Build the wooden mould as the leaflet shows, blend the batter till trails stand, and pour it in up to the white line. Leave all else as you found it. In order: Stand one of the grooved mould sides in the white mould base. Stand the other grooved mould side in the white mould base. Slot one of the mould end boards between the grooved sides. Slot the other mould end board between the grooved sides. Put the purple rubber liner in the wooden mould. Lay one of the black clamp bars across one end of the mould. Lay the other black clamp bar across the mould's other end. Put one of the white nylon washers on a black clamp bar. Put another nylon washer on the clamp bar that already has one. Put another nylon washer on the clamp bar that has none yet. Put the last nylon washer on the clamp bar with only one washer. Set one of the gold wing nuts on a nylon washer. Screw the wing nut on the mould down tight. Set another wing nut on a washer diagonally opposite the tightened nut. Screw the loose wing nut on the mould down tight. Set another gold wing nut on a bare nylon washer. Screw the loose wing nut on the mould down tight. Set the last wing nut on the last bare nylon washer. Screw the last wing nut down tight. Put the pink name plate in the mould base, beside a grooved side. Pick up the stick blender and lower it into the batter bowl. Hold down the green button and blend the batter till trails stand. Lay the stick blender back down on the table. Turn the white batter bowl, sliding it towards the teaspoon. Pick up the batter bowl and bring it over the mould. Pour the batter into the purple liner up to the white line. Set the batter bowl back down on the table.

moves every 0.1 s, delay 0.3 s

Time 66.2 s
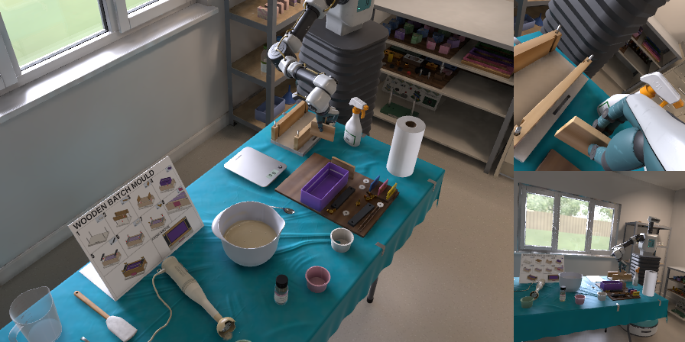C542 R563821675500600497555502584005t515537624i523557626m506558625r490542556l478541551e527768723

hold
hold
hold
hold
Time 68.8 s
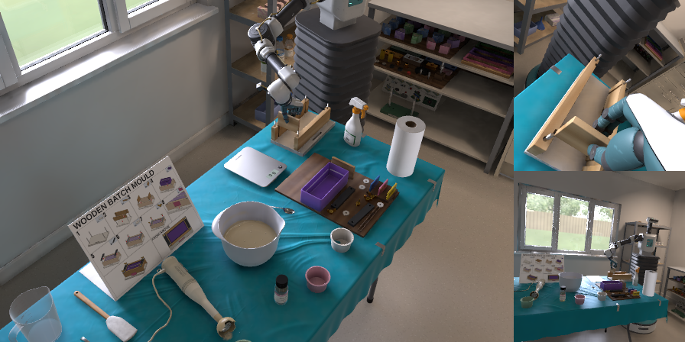C542 R534824691500600498561502579005t515537624i523557626m507557625r490542556l478542551e506758746

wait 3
R500499501
R500500502501500499500
R499501502
R500501502501499499500
R500500501
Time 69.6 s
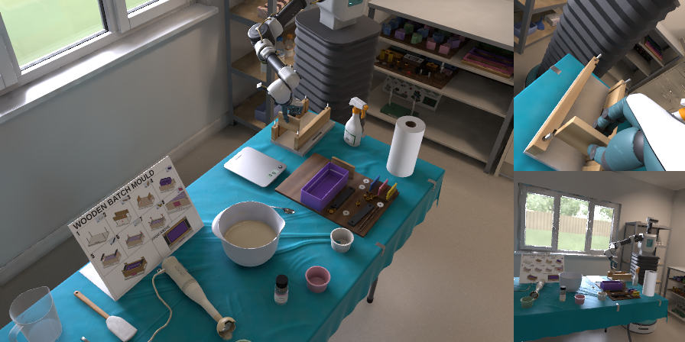C542 R534824691500600498561502579005t515537624i523557626m507557625r490542556l478542551e507759746

R501499501
hold
hold
R501499501501500500500i499494498m499493497
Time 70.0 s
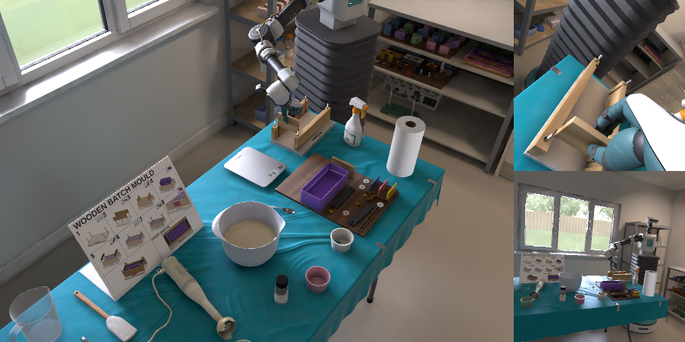C542 R533825691502600499560500580005t515537624i523557626m507557625r490542556l478542551e507760745

hold
R501500501
R501500501
R501501501500501500500
hold
